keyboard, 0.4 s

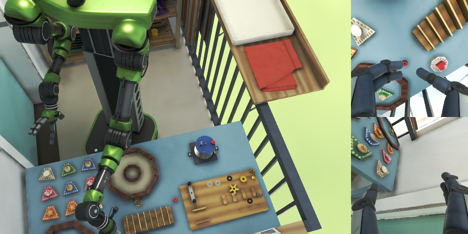R -602 1521 645, -20 15 -97, -29 -95 -8, 126, tips 0 -75 146, 12 74 147, -12 74 147. L -242 1568 223, 0 100 2, 85 1 -53, 24, tips 0 21 130, 12 -20 131, -12 -20 131. Base. Camera 1674, 3 89 45, 100 -3 0

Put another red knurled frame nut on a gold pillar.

L> a18 f51 s16 e16 x1
